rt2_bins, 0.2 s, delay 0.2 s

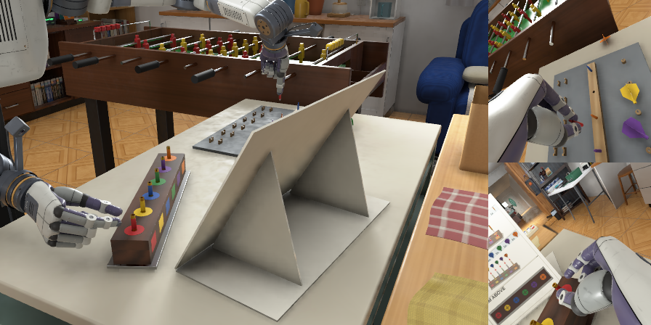R 531 -34 80, 62 73 -28, 77 -64 0, 8, tips 15 30 124, 16 63 125, 6 43 74, -10 40 66, -22 39 60. L 381 636 130, 0 0 -100, 54 -84 0, 0, tips 15 -36 125, 17 -52 126, 7 -45 65, -10 -43 57, -22 -41 52. Base. Camera 1098 -397 448, -58 71 -40, 78 63 0

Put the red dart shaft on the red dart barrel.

0 128 128 128 128 128 128 234 128 128 128 128 128 128 128 128 128 128 128 128 128 128 128 137 91 130 128 129 110 255 128 128 128 128 128 128 128 128 128 128 128 128 128 128 128 128 128 128
